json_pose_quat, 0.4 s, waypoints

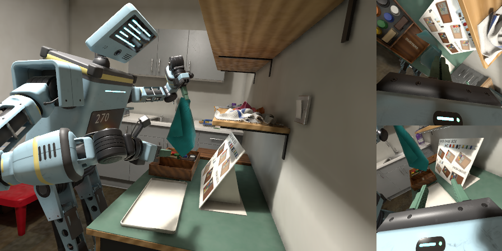R 415 -210 1066, 32 92 -24, 94 -34 -6, 57. L 399 254 1236, 38 -17 -91, 54 -76 37, 2. Base. Camera 613 -847 1259, -17 97 -15, 98 18 9
{"right": {"position": [0.415, -0.210, 1.066], "rotation": [0.371, -0.656, -0.436, -0.491], "gripper": 0.057}, "left": {"position": [0.399, 0.254, 1.236], "rotation": [0.146, 0.924, 0.317, 0.154], "gripper": 0.002}, "base": [0.000, 0.000, 0.000]}

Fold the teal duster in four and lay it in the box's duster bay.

{"right": {"position": [0.409, -0.197, 1.045], "rotation": [0.419, -0.601, -0.473, -0.489]}, "left": {"position": [0.400, 0.178, 1.220], "rotation": [0.162, 0.895, 0.400, 0.109], "gripper": 0.001}}
